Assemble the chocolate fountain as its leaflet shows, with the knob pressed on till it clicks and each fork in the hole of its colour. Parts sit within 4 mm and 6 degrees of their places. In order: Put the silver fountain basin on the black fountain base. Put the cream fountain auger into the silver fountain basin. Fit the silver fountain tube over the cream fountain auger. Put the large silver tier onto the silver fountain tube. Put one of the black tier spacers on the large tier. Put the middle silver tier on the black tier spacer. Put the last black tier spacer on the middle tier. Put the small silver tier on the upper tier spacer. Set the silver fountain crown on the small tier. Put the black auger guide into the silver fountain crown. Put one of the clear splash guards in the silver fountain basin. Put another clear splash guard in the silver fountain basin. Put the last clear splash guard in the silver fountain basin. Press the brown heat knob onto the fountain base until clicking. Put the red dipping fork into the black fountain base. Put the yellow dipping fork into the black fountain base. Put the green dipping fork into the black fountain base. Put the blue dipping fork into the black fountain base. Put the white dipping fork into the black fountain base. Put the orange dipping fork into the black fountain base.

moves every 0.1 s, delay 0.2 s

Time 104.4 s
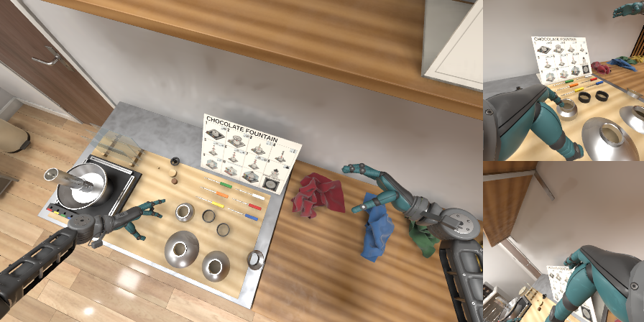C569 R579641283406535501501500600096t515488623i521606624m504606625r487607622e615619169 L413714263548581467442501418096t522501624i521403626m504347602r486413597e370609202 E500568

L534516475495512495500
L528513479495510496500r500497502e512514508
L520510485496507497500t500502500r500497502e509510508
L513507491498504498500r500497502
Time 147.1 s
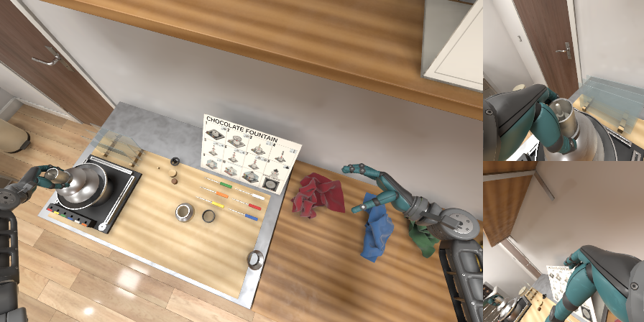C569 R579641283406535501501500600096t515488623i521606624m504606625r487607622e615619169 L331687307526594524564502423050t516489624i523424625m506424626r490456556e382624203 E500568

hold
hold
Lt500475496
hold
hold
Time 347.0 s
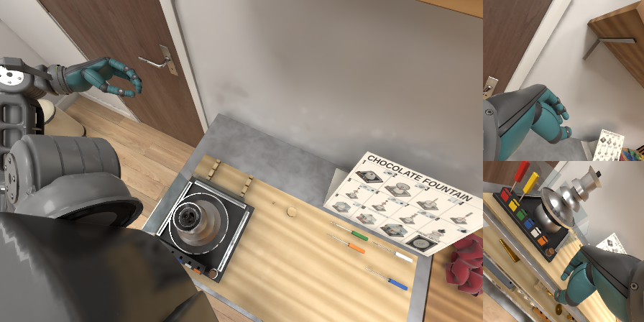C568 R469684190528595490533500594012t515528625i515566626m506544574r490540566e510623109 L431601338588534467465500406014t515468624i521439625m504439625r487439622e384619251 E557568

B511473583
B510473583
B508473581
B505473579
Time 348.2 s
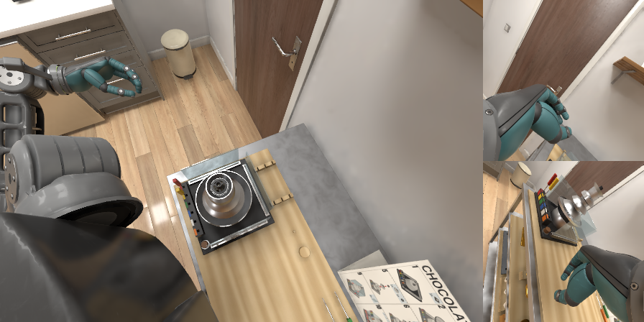C567 R468682190528595489534500594012t515528625i515566626m506544574r490540566e509622109 L433599338588534466464500407014t515468624i521439625m504439625r487439622e384618251 E557568

B498490534
B498492526
B498495519
B499497512
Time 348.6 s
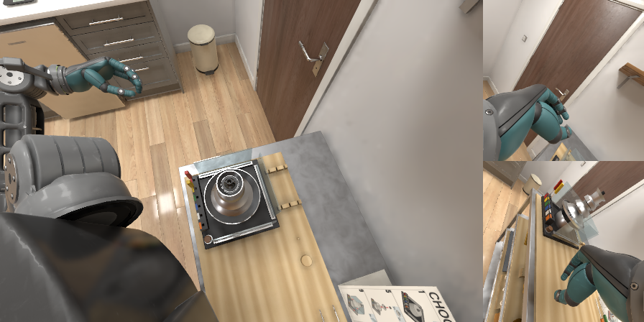C568 R469683188528595489534500594012t515528625i515566626m506544574r490540566e512623108 L432600337588534466464500407014t515468624i521439625m504439625r487439622e384619247 E557568

hold
hold
hold
hold
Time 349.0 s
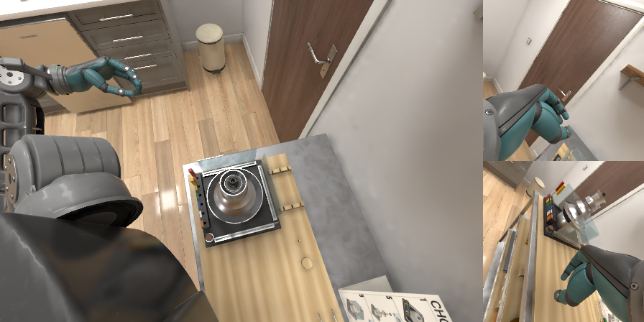C568 R468683189528595489536500593012t515528625i515566626m506544574r490540566e510623108 L434600338587534465462500407014t515468624i521439625m504439625r487439622e384619250 E557568

hold
E498500
E482500
E453500
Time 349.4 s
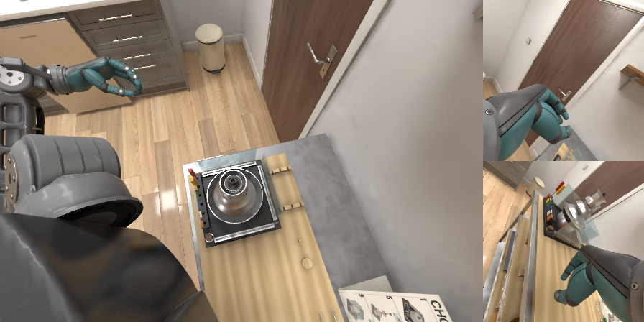C568 R468683189528595489536500593012t515528625i515566626m506544574r490540566e510623108 L434600338587534465462500407014t515468624i521439625m504439625r487439622e384619250 E557568

E419500
E389500
E369500
E362500
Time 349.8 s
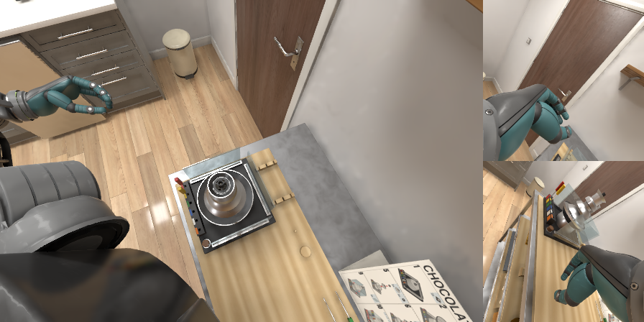C568 R476683185529595494520500598012t515528625i515566626m506544574r490540566e531623111 L419600326592534479478500402014t515468624i521439625m504439625r487439622e383619230 E545568

E370500
E392500
E424500
hold
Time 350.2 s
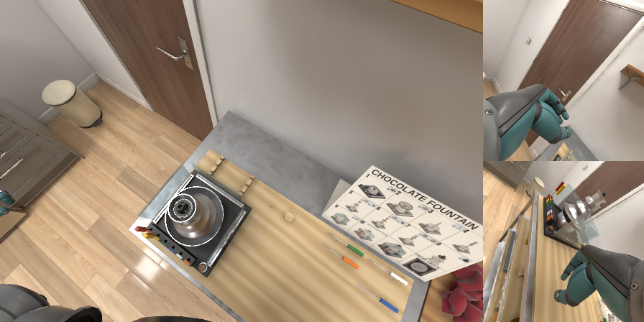C568 R507684179528595510464500593012t515528625i515566626m506544574r490540566e592623147 L382601267588534532534500406014t515468624i521439625m504439625r487439622e404619167 E508568

hold
hold
hold
hold
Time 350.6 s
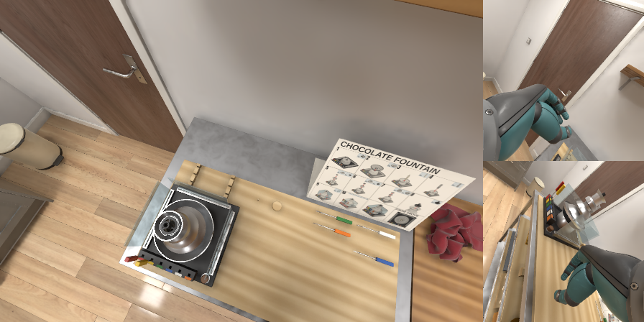C568 R520684181525595517442500581012t515528625i515566626m506544574r490540566e611623172 L378601235578534553557500418014t515468624i521439625m504439625r487439622e424619144 E500568

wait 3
R500501502
R501503507501501500500
R501505512502502500500
R502507516502502500500e500500499
R503508521502503499500e500499498
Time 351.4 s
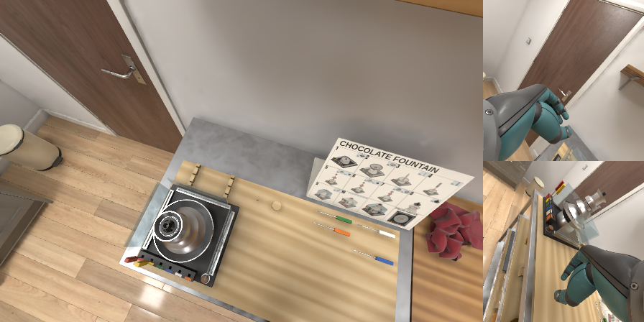C568 R521684183525595518442500581012t515528625i515566626m506544574r490540566e612623173 L378601234577534554557500418014t515468624i521439625m504439625r487439622e425619144 E500568

R505509526503503499500e500499500
R505510533504504500500e500500501
R508512537505505499500e500501501
R511511541505505499500e500501502
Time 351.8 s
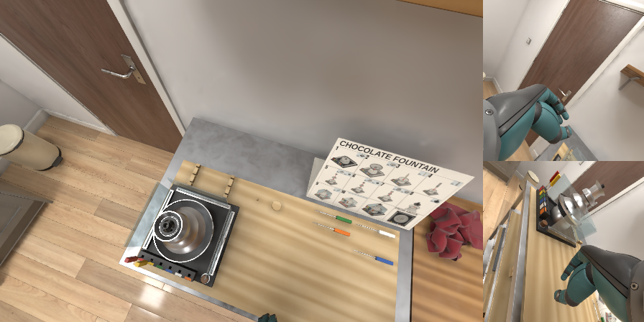C568 R522688192526594520445498583012t515528625i515566626m506544574r490540566e612623173 L378601234577534554557500418014t515468624i521439625m504439625r487439622e425619144 E500568

R513511546506505499500e501500502
R517510551507506499500e501500502
R521508553507507499500e501500502
R525506556507507499500e502500502
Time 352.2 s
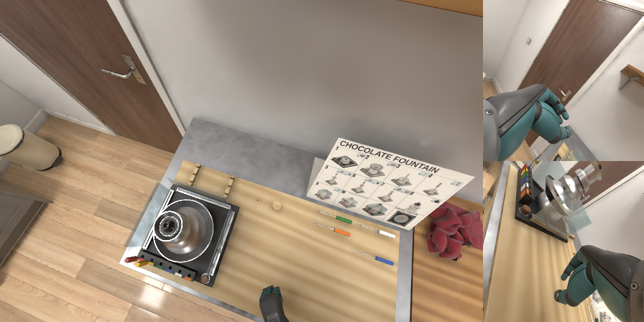C568 R528694213530592526452491587012t515528625i515566626m506544574r490540566e612623174 L378601235577534554557500418014t515468624i521439625m504439625r487439622e425619144 E500568

R529503558507508499500e501500501
R534501557506510499500e499500499
R539500553505514499500e496502498
R543499549502518499500e492505497
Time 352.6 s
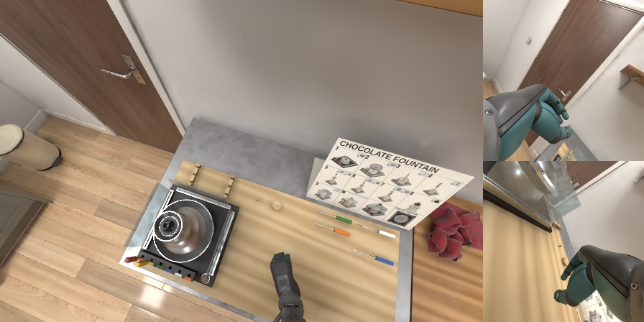C568 R537696235534589531461484591012t515528625i515566626m506544574r490540566e612623175 L378601234577534554557500418014t515468624i521439625m504439625r487439622e425619144 E500568

R546499546500521500500e488507496
R549497543500523502500e486509496
R552496538500523503500e485509496
R554495533499523504500e485509496
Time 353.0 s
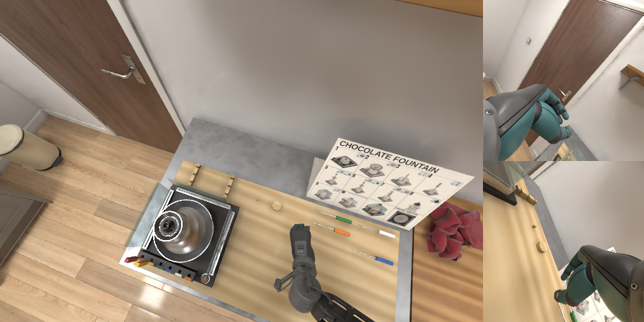C568 R559696260543588522490481598012t515528625i515566626m506544574r490540566e608626173 L378601235577534554557500418014t515468624i521439625m504439625r487439622e425619144 E500568

R555494527499523505500e484509497
R555492521500523506500e485508496
R556491514500522507500e485507496
R555491507500522508500e485507495
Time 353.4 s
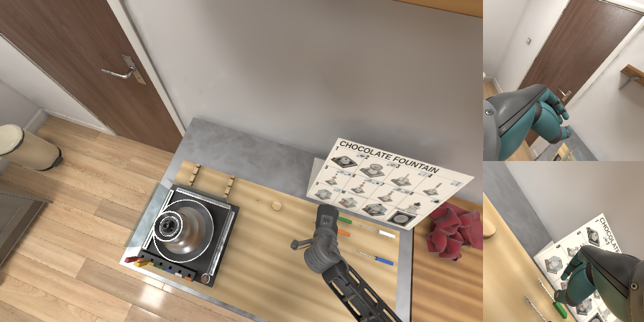C568 R579694272542590508521482596012t515528625i515566626m506544574r490540566e603629172 L378601235577534554557500418014t515468624i521439625m504439625r487439622e425619144 E500568

R553491502501521508500e486506495
R551491497502520508500e486505496
R549491492502519508500e486504496
R545492489502518508500e487504496
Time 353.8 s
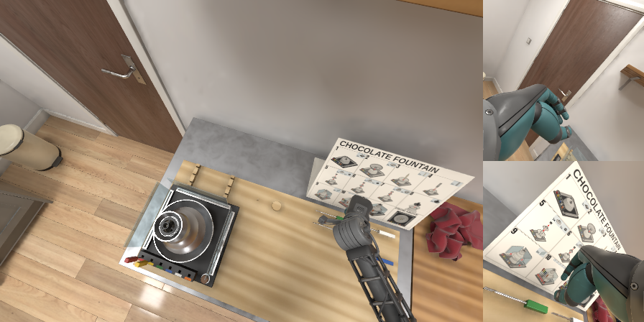C568 R603691276531595496553486583012t515528625i515566626m506544574r490540566e597632170 L378601234577534554557500418014t515468624i521439625m504439625r487439622e425619144 E500568

R541492486503517507500e488504496
R538492484503515507500e488503496
R534492482503514507500e489502496
R531493482503513506500e490502496
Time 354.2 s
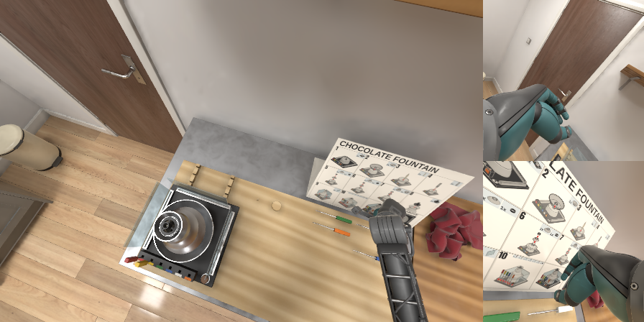C568 R623687272517598492576492565012t515528625i515566626m506544574r490540566e591634169 L378601234577534554557500418014t515468624i521439625m504439625r487439622e425619144 E500568

R527494483503511505500e491502497
R523494483503510504500e491501497
R519494485503509504500e492501497
R515496487502507503500e494501498
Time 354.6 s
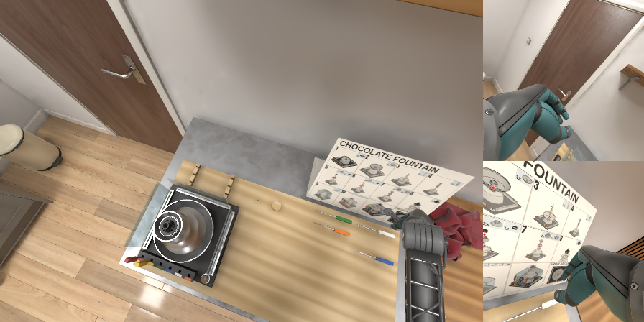C568 R638683264505600495588498547012t515528625i515566626m506544574r490540566e586634166 L378601234577534554557500418014t515468624i521439625m504439625r487439622e425619144 E500568

R512496489502505502500e495501498
R508497492501504502500
R505498495501503501500
R503499498
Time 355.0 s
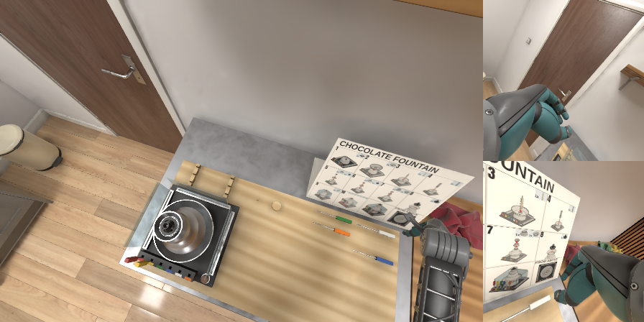C568 R643682259500600498592500539012t515528625i515566626m506544574r490540566e584635166 L378601234577534554557500418014t515468624i521439625m504439625r487439622e425619144 E500568

hold
hold
hold
R499502502501498500500t500498500i500501500
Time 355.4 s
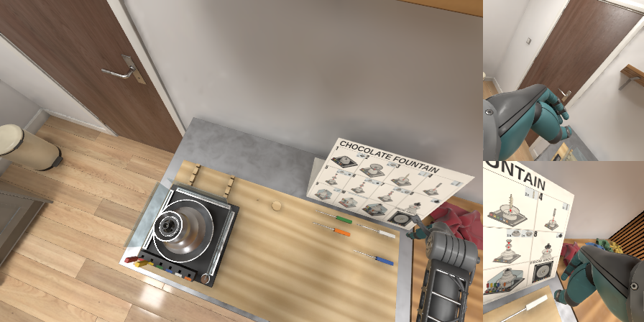C568 R645681257499600499593501536012t515528625i515566626m506544574r490540566e584635165 L378601234577534554557500418014t515468624i521439625m504439625r487439622e425619144 E500568

R497505503503496501500
R495509505505493502500
R494512508507491503500
R492514510509488505500
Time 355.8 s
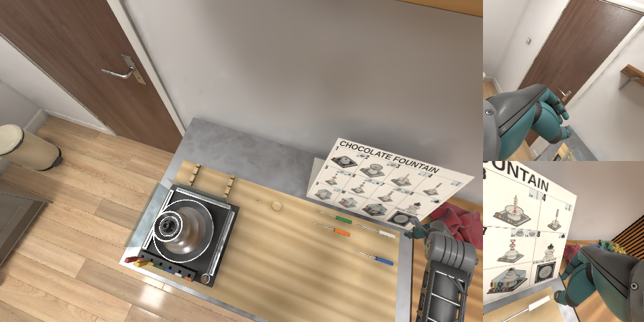C568 R644683259498600502592501540014t515526625i515567626m506544574r490540566e584634165 L378601234577534554557500418014t515468624i521439625m504439625r487439622e425619144 E500568

R489515511510486506500
R487515509510486506500
R484515508510485507500
R482514507510485508500
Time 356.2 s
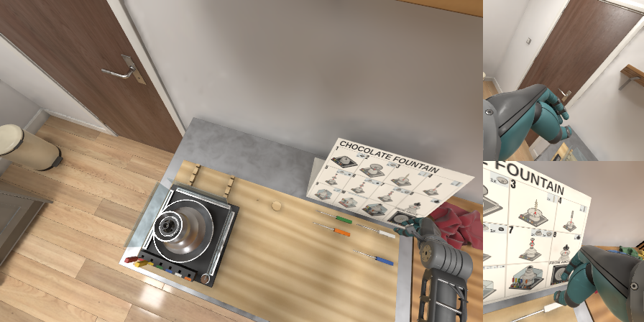C568 R639689263490599514583501556014t515526625i515567626m506544574r490540566e585632161 L378601234577534554557500418014t515468624i521439625m504439625r487439622e425619144 E500568

R480512506510485508500e527479490
R478511505509485509500
R477511504508485510500
R477510503507486510500
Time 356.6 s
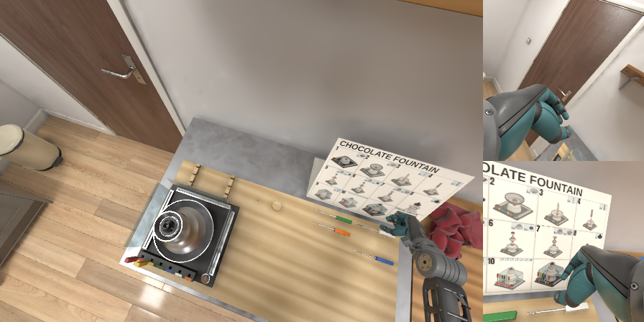C568 R630695266474594523568500573014t515526625i515567626m506544574r490540566e593625157 L378601234577534554557500418014t515468624i521439625m504439625r487439622e425619144 E500568

R478509502507487510500
R478509501506487510500e523487510
R478509502505487510500e499509509
R476509503506487510500e487521509
